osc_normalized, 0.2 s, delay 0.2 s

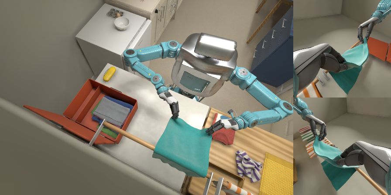R 549 -34 434, 65 53 -55, 26 52 81, 0, tips 20 45 125, 21 59 126, 5 49 125. L 543 163 433, 68 -50 -54, -29 50 -81, 0, tips 16 -39 125, 22 -50 126, 3 -49 124. Base. Camera 863 -54 1278, -37 -18 -91, -46 89 2

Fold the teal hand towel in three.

[-0.078, -0.018, 0.067, 0.019, 0.151, -0.026, 1.00, 0.000, 0.000, 0.000, 0.000, 0.000, 0.000, 0.000, 0.000, 0.000, -0.078, -0.002, 0.071, -0.026, 0.147, 0.011, 1.00, 0.000, 0.000, 0.000, 0.000, 0.000, 0.000, 0.000, 0.000, 0.000, 0.000, 0.000, 0.000]
